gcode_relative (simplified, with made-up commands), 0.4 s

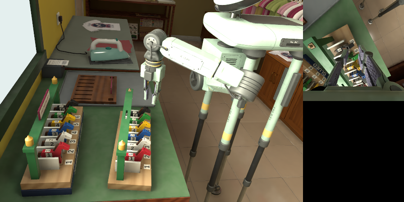R 522 146 1011, -4 -5 -100, -80 60 1, 28. Base. Camera 756 1028 1524, -23 -83 -50, -97 20 10

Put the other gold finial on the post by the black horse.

G91 G1 X-28.0 Y-89.3 Z-22.7 A-1.4 B0.5 C-7.2 S28.5
